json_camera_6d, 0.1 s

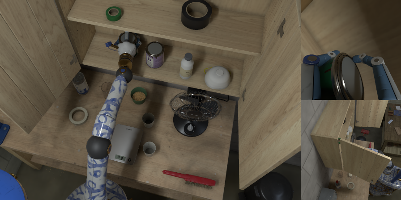R -104 -321 1390, 3 -85 52, 86 -24 -44, 37, tips 0 -38 144, 11 6 140, -22 18 142. Camera 1616, -1 -46 -89
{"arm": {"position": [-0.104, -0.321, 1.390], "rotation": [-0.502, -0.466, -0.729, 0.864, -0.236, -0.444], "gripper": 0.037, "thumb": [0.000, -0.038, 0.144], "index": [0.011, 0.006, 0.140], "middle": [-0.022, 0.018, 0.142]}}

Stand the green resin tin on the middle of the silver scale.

{"arm": {"position": [-0.104, -0.319, 1.387], "rotation": [-0.502, -0.469, -0.726, 0.864, -0.238, -0.444], "gripper": 0.022, "thumb": [0.000, -0.010, 0.134], "index": [-0.007, -0.004, 0.126], "middle": [0.004, -0.009, 0.126]}}
